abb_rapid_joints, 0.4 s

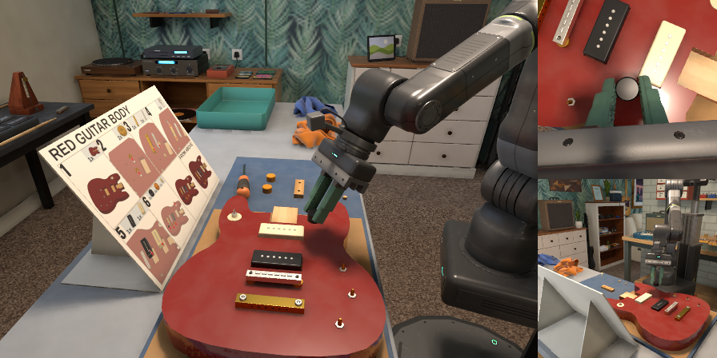R joints -48 16 101 -4 36 6, 435 302 126, 34 32 -88, 69 -72 1, 24. Torso joints 337. Camera 307 824 471, 34 -82 -47, -92 -39 0
MoveAbsJ [-47.6,15.9,100.6,-3.7,35.6,6.1], vmax, fine, tool0;
g_MoveTo 23.5;
Set_torso [337.3];

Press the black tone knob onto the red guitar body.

MoveAbsJ [-59.1,20.1,95.4,-2.1,36.4,4.2], vmax, fine, tool0;
g_MoveTo 0.4;
